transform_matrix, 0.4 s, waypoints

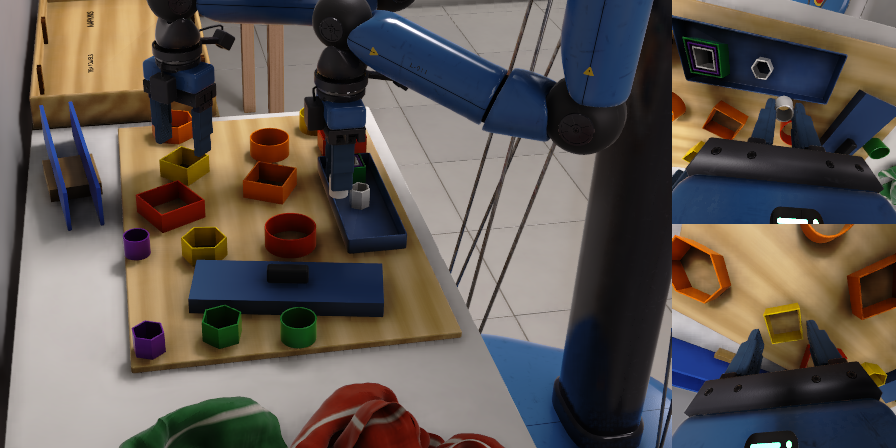R 547 -137 795, 0 0 -100, -74 68 0, 61. L 348 39 815, 0 0 -100, 0 100 0, 25. Base. Camera 611 1307 1550, -17 -83 -53, -98 19 2
right matrix: -0.676 -0.737 0.002 0.547 -0.737 0.676 -0.002 -0.137 0.000 -0.003 -1.000 0.795; gripper: 0.061
left matrix: -1.000 -0.002 0.000 0.348 -0.002 1.000 0.001 0.039 0.000 0.001 -1.000 0.815; gripper: 0.025
base: 0.000 0.000 0.000

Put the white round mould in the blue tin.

right matrix: -0.676 -0.737 -0.004 0.547 -0.737 0.676 0.000 -0.136 0.003 0.003 -1.000 0.795
left matrix: -1.000 -0.002 0.001 0.309 -0.002 1.000 0.001 0.076 -0.001 0.001 -1.000 0.808; gripper: 0.023
base: 0.000 0.001 0.000
